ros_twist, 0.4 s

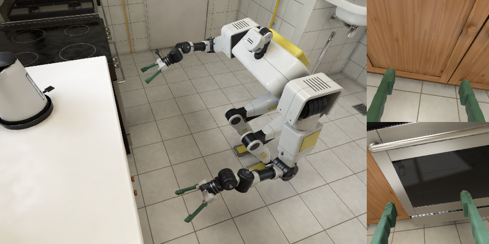R 716 -512 608, 89 0 -46, 1 -100 0, 124. L 741 364 457, 85 0 -53, 0 -100 0, 124. Camera 901 781 1494, -24 -65 -72, -95 32 2

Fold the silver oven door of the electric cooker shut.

finished: true
